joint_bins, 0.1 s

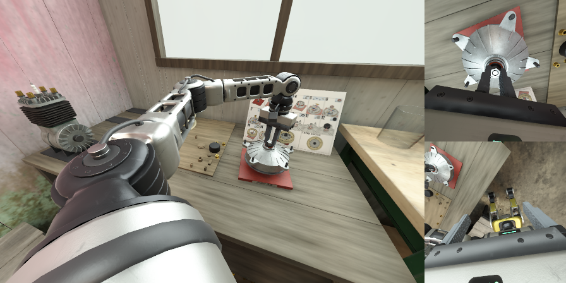R joints 163 -9 -133 53 -7 108 -135, 341 25 488, 0 0 -100, 0 -100 0, 110. L joints 94 55 -89 79 91 -94 -142, 507 353 140, 0 0 -100, -22 97 0, 18. Torso joints 358. Base. Head 60 35. Camera 85 76 450, 42 71 -57, 86 -51 0

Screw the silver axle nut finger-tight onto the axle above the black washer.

128 128 128 128 128 128 128 255 127 128 129 128 127 127 108 0 128 128 128 128 128 128
